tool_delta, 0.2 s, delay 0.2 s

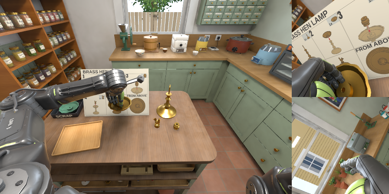R 497 82 93, 74 -10 67, 67 12 -73, 96, tips 15 -12 123, 21 106 124, 4 106 125, -13 107 122, -28 104 102. L -137 407 469, -1 100 0, 42 0 -91, 25, tips 15 -27 124, 21 -69 126, 3 -65 125, -12 -60 122, -27 -62 109. Base. Head 27 38. Camera 1438, 0 61 79, 100 0 0

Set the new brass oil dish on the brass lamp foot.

R500500500500500500500 L591504456500500518485t502474491i499518495m501510496r500500500 B500500500 E500501
